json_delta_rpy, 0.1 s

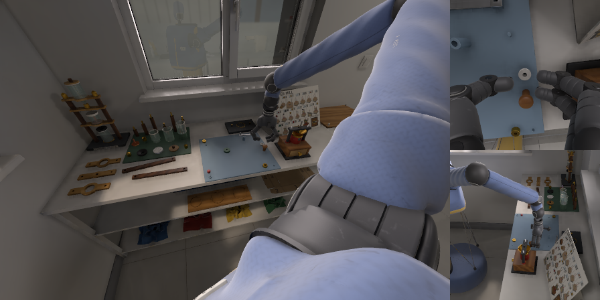R 533 -727 50, 0 0 -100, -65 -76 0, 34, tips 0 -29 158, 15 27 160, -15 28 160. Base. Camera 118 -63 628, 57 -48 -66, -65 -76 0

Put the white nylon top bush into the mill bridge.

{"arm": {"position": {"x": 0.3, "y": -0.3, "z": -8.6}, "grip": 0.23}}
